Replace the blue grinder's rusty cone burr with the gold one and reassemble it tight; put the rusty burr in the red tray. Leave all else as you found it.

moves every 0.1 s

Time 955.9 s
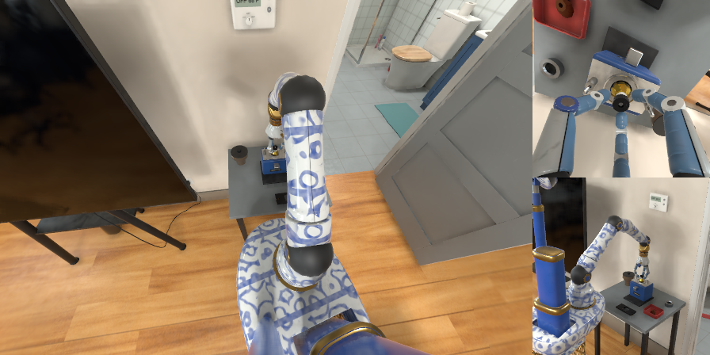C556 R511660403500600500401500489036t500473646i522513646m477513646e518555333

R501499500500443500500t500502500i499499500m501499500e512500501
R500500500500443500500t500508500i494496500m506496500
R500500500500446500500t500509500i493496500m507496500
R500500500500464500500t500503499i495497499m505497499
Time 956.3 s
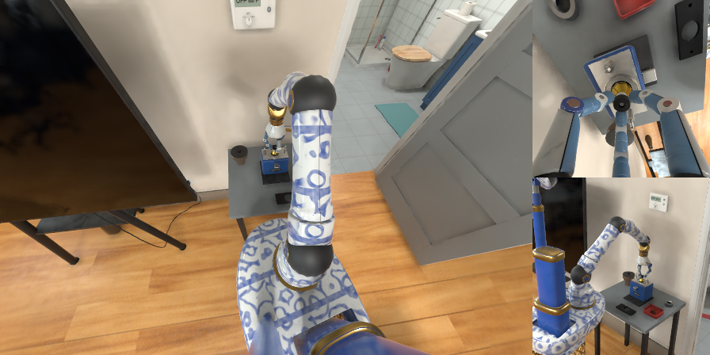C556 R511660403500600500437500422024t500481647i518510647m482510646e524555334

R500500499t500501500i499499500m501500500
R500500499500498501500t500504500m504498500
Rt500504500
Rt500499500
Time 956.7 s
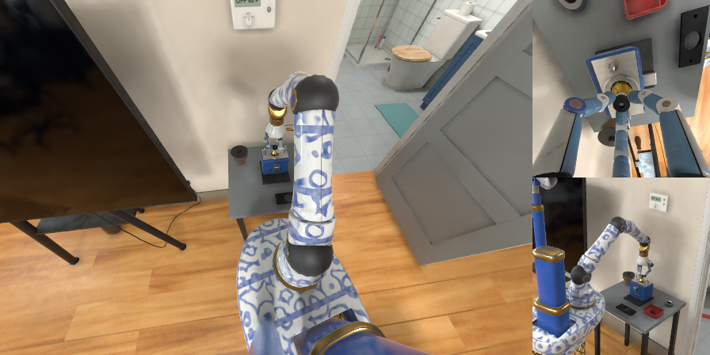C556 R511660402500600500442500419022t500482647i518510647m484509647e525555334

R500500500500503500500t500503498i495497498m504498498
R500500500500521499500t500508496i490494495m508495495
R500500500500542499500
R500499500500554500500i490496496m508493495
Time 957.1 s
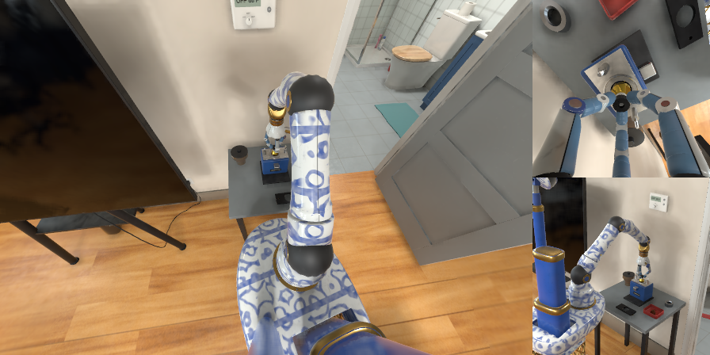C556 R511660402500600500414500448019t500482646i516508646m486509646e523555334

R500499500500557500500t500508497i489496495m509493495
R500499500500557500500t500509496i487495494m510492494
R500499500500557499500t500510496i487494494m511491493
R500499500500558499500
